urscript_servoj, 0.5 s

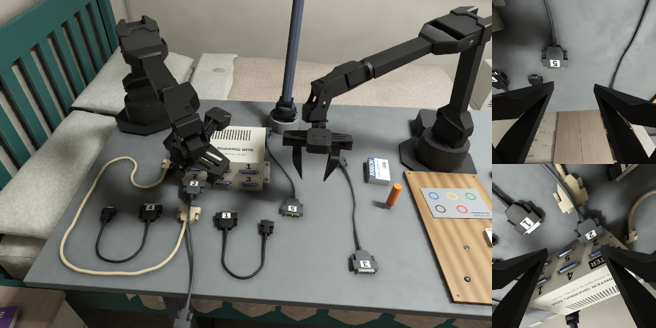R joints 41 35 61 8 100 -121, 391 -145 116, -30 -7 -95, -29 -94 16, 66. L joints 60 16 91 -19 68 69, 338 115 121, 32 7 -95, -6 100 5, 50. Camera 908 94 676, -71 -18 -69, -24 97 0
servoj([0.7123, 0.6102, 1.0598, 0.1474, 1.7517, -2.1084]) # right
rq_move(0) # right
servoj([1.0451, 0.2758, 1.5890, -0.3362, 1.1930, 1.2098]) # left
rq_move(63) # left

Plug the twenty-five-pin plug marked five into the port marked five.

servoj([0.8175, 0.6830, 0.7559, 0.0569, 1.8337, -1.3368]) # right
servoj([0.7431, 0.1256, 1.6333, -0.2239, 1.3149, 0.8724]) # left
rq_move(64) # left
